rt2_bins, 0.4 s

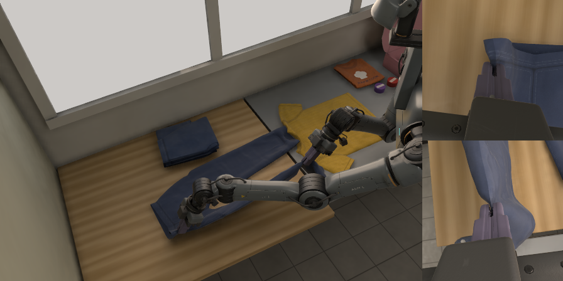R 373 90 160, 48 43 -77, 67 -74 0, 3. L 762 453 89, 39 30 -87, 61 -79 0, 3. Base. Camera 327 1101 1355, 27 -63 -73, -95 -30 -9

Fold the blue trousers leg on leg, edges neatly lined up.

0 128 128 128 128 128 128 255 128 128 128 128 128 128 255 132 124 128
